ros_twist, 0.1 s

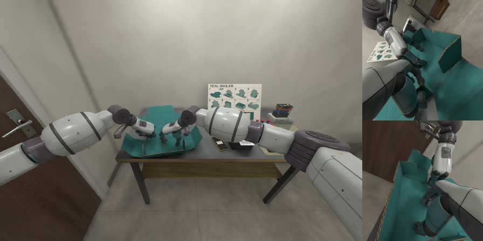R 783 63 24, 10 0 -99, 27 96 2, 59, tips 24 19 153, 29 99 154, 6 98 154. L 823 214 44, 45 15 -88, -12 99 10, 0, tips 23 -43 134, 32 -63 135, 8 -56 79. Base. Head 0 34. Camera 235 0 560, 83 0 -56, 0 -100 0

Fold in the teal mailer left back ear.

right_twist: {linear: {x: 0.000, y: 0.000, z: 0.000}, angular: {x: 0.00, y: 0.00, z: 0.00}}
right_gripper: {position: 0.062}
right_thumb: {thumb_x: -0.009, thumb_y: -0.011, thumb_z: 0.004}
right_index: {index_x: 0.000, index_y: 0.000, index_z: 0.000}
right_middle: {middle_x: 0.000, middle_y: 0.000, middle_z: 0.000}
left_twist: {linear: {x: -0.018, y: 0.001, z: -0.021}, angular: {x: 0.00, y: 0.00, z: 0.00}}
left_gripper: {position: 0.000}
left_thumb: {thumb_x: 0.000, thumb_y: 0.000, thumb_z: 0.000}
left_index: {index_x: 0.000, index_y: 0.000, index_z: 0.000}
left_middle: {middle_x: 0.000, middle_y: 0.000, middle_z: 0.000}
cmd_vel: {linear: {x: 0.000, y: 0.000}, angular: {z: 0.00}}
head: {pan: 0.00, tilt: 0.00}
